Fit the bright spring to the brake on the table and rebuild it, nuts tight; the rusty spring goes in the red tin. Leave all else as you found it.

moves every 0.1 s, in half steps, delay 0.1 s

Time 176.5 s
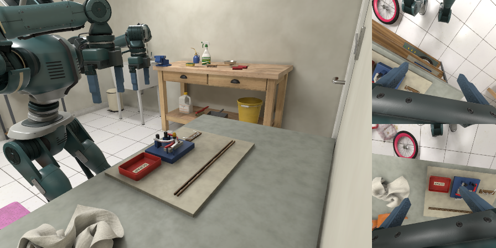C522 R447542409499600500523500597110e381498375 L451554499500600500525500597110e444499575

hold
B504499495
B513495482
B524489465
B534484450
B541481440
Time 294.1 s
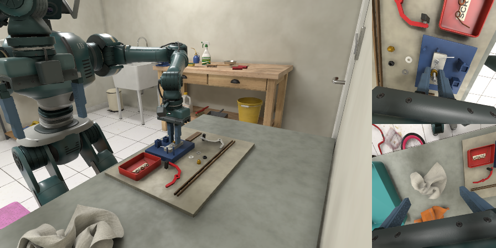C522 R437542356499600500554500584110e364497345 L489591434500600500418500557017e492521508

L500508500
L500504500
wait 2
L500502500
L500502500500500500510
L500502500500500500509
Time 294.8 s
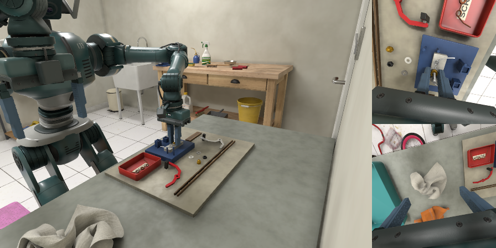C522 R437542356500600500554500584110e364497345 L489592434500600500418500557017e492522508

L500500500
hold
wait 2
L500484500
L500468500
L500454500
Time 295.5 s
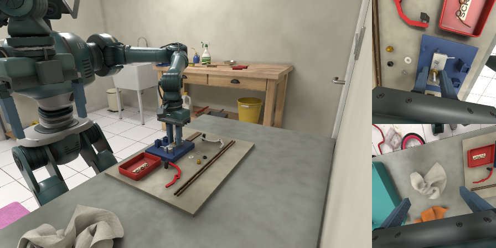C522 R438542356499600500554500584110e364497345 L489591434500600500418500557026e492521508

L501450494500494500493
L505456464504468505500
L509472427508442507500e489486420
L512500405509432508500e480498392
L514524401510430507500
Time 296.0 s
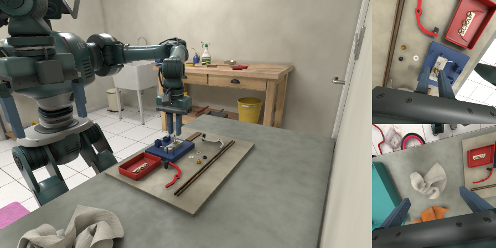C522 R437542356499600500554500584110e364497345 L490580426497600502407496536019e491517500

L511548413512428506500
L508560428512428503500
L505554454512428503500
L503540478512434503500
L501522492508460501500
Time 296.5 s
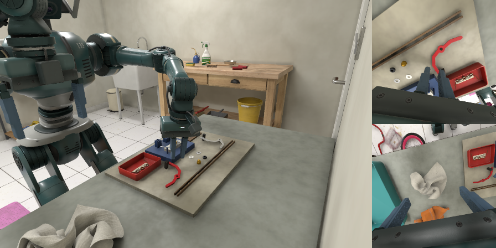C522 R437542355499600500554500584110e364497345 L492591405487599508405490469019e480524473

L500508497
hold
L501502502499500498500
hold
L500500500500500500500
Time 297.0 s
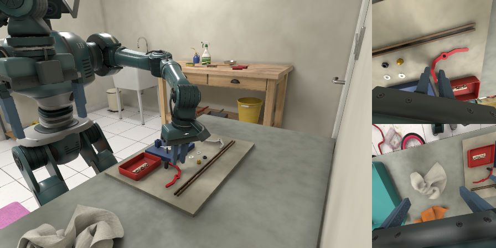C522 R437542356499600500554500584110e364497345 L492594404485598509413491452019e478527470

hold
hold
L502514499
L502528499
L500530500
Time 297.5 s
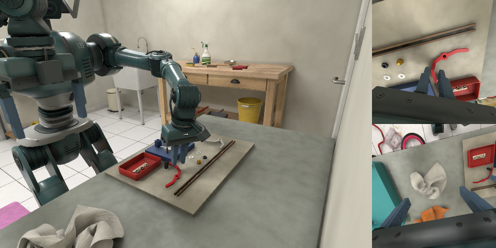C522 R437542356499600500554500584110e364497345 L493595404485598509413491452019e478527469

L498524501
L500514500
hold
L500500500
L498500501500500500481
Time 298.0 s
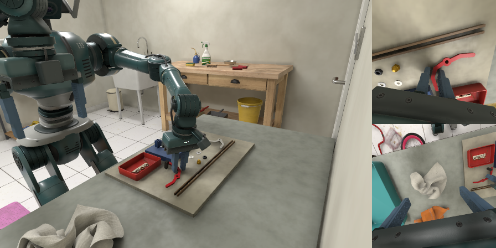C522 R437542356499600500554500584110e364497345 L493600404485598509413491452019e477530468

hold
hold
hold
hold
hold
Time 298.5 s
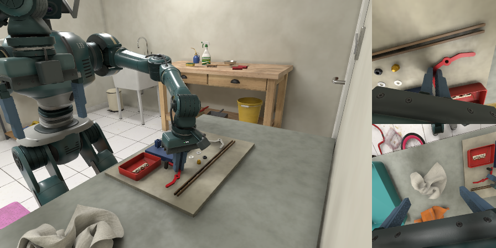C522 R437542356499600500554500584110e364497345 L492600404485598509413491452007e477530469

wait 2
L502484499
L501466502
L499440518496500495500
L496420541495500491500
L495424569495500491500
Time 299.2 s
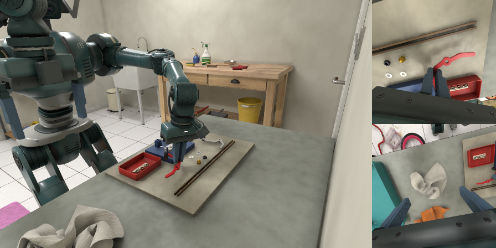C522 R437542355499600500554500584110e364497345 L492590407488599508412493452007e480526473

L492442592495500494500
L490462609494502492500
L490478619495502491500
L490494611495500491500
L491510593495500491500
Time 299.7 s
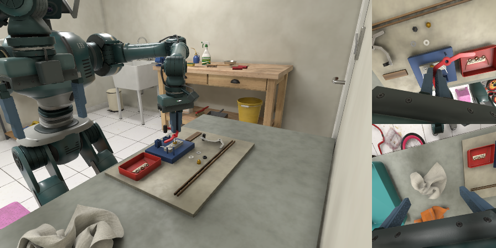C522 R437542356499600500554500584110e364497345 L490579434497600502412498453007e492514504

L493518556
L497516520
L501510502500500500500
hold
hold
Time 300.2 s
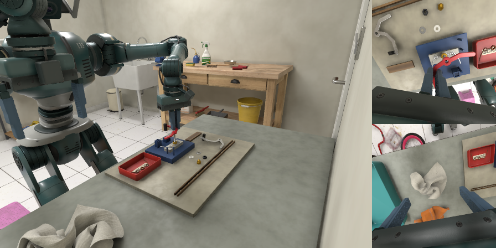C522 R437542355499600500554500584110e364497345 L490582444500600500412500453007e492515518

hold
L500500500
L500504500
L499508498
L499508498
L500508500
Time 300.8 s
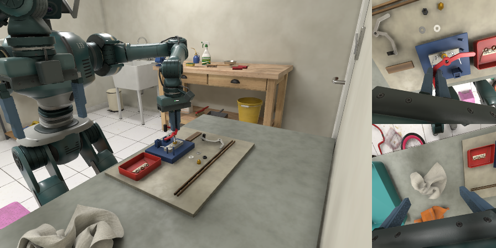C522 R437542356499600500554500584110e364497345 L489583443500600500412500453007e492516518

L500508500
L500510500
L500510500
L500510500
L500510500
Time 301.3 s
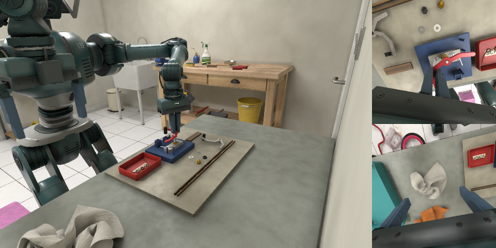C522 R437542356499600500554500584110e364497345 L489585444500600500412500453007e492517518

L500510500
L500510500
L500510500
L500510500
L500510500
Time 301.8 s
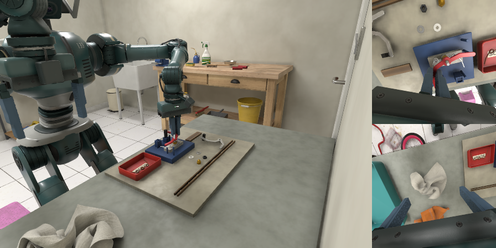C522 R437542356499600500554500584110e364497345 L489588444500600500412500453007e492518517

L500510500
L500510500
L500506500
hold
hold
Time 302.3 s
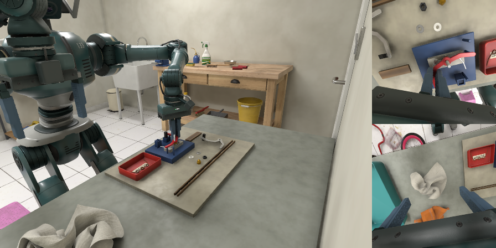C522 R437542356500600500554500584110e364497345 L489590444500600500412500453007e492519517

L500502500500500500512
hold
hold
hold
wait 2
L500490500
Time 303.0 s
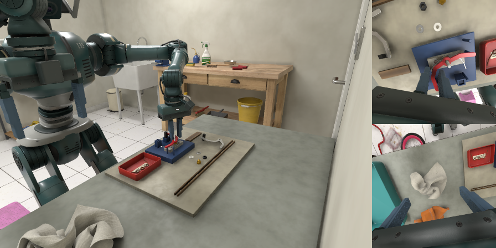C522 R437542356499600500554500584110e364497345 L489591444500600500412500453019e492519517

L500474497500498500507
L511454484500480500500e499470486
L524446466500460500500e500472470
L542472443500452500500e498488446
L553512428500452500500e497510421
